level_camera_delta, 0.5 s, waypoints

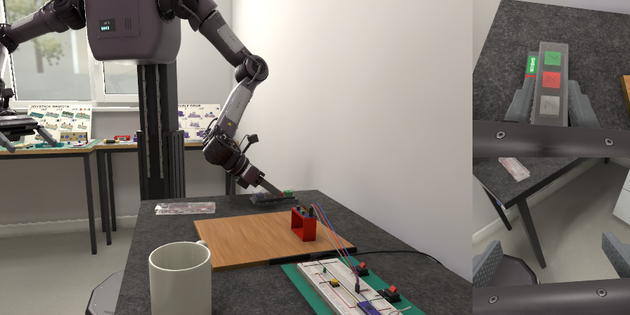R -592 134 928, 76 53 -37, -44 1 -90, 110. L 111 269 923, 77 60 19, 24 -1 -97, 34. Base. Camera 1052, 0 18 98, 100 0 0

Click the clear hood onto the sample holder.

R501500500500500500500 L501503499500500501466 B500500500
